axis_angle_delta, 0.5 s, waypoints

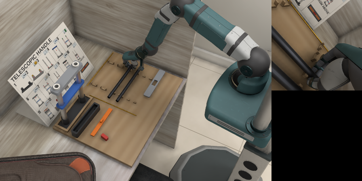R 643 -52 38, 1 -16 -99, 99 11 0, 11, tips 15 34 124, 21 59 126, 4 60 125. Base. Camera -82 989 1456, 34 -51 -79, -83 -56 1

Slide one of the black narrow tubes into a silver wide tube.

position: -0.1 -0.1 2.7; gripper: 0.0; thumb: 0.0 0.9 -0.2; index: 0.0 -0.8 -0.3; middle: 0.0 -0.3 -0.1
base: 0.0 0.0 0.0
